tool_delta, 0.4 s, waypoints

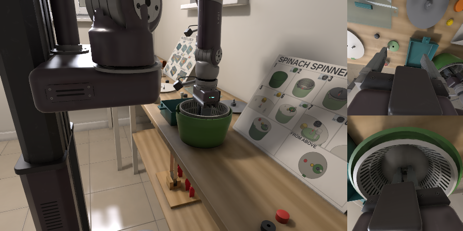R 104 312 672, 0 100 0, 27 0 -96, 16. L 136 172 978, 1 100 0, 31 0 -95, 94. Base. Camera 364, 1 39 92, 100 -2 0

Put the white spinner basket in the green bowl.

R499500507499500500484 L500500500500499500500 B501500500
